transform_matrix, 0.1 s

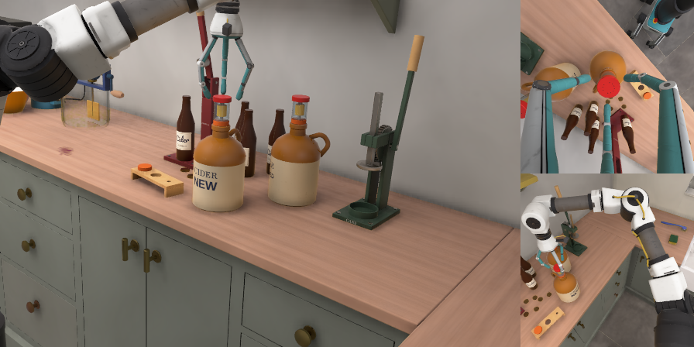R 552 -359 309, 0 0 -100, 16 99 0, 74, tips 0 -43 199, 37 22 200, -37 22 199. Camera -819 -858 598, 91 26 -33, 29 -95 7
matrix: -0.987 0.161 0.001 0.552 0.161 0.987 0.003 -0.359 -0.001 0.003 -1.000 0.309; gripper: 0.074; thumb: 0.000 -0.043 0.199; index: 0.037 0.022 0.200; middle: -0.037 0.022 0.199

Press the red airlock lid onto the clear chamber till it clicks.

matrix: -0.987 0.160 0.001 0.550 0.160 0.987 0.003 -0.357 -0.001 0.003 -1.000 0.348; thumb: 0.000 -0.044 0.199; index: 0.038 0.022 0.200; middle: -0.037 0.021 0.199
